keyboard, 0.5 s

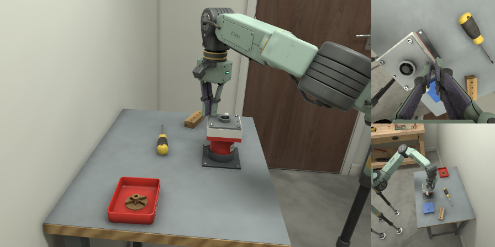R 87 335 803, 0 100 0, -78 1 63, 8. Base. Camera 473, 2 43 90, 100 -4 0

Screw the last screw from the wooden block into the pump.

> a2 w6 e64 x2
